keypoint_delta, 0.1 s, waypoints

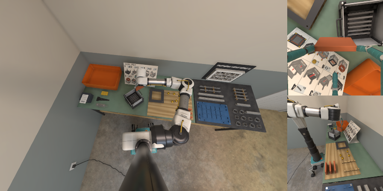R -61 936 539, -13 96 23, -99 -13 -3, 106, tips 0 -65 199, 57 35 200, -40 23 200. Base. Camera 1975, 0 92 39, 100 0 0

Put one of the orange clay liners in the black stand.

R446500483482498501513501502t500513500i486483500m500500500 B500500500
